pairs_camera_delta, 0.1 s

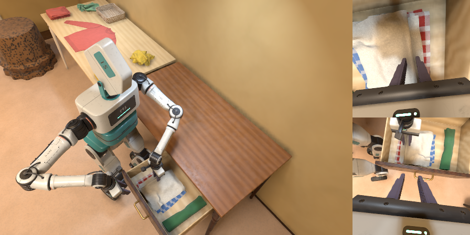R -278 391 1272, 26 42 87, 60 64 -49, 40. L -131 406 1572, -3 64 77, -60 -63 50, 28. Base. Camera 2118, 3 -64 -77

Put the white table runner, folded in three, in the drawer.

R: position x=+0 y=+0 z=+0 | L: position x=+0 y=+4 z=+5 rotation rx=-0.1 ry=+0.1 rz=+0.0 | base forward=+0 left=+0 turn_left=+0.0
